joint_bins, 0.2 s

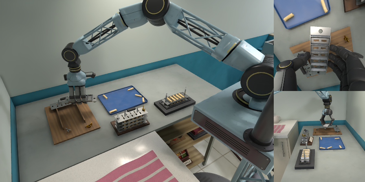R joints -18 64 34 67 -37 59 -96, 751 493 946, 1 0 -100, -88 47 -1, 55, tips 0 -40 176, 30 38 178, 0 39 178, -30 39 178. Torso joints 608. Base. Camera -162 745 1590, 67 -49 -56, -58 -82 1

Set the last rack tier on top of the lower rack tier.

136 111 119 159 135 112 169 67 128 128 128 128 128 128 128 128 128 128 128 128 128 128 128 128
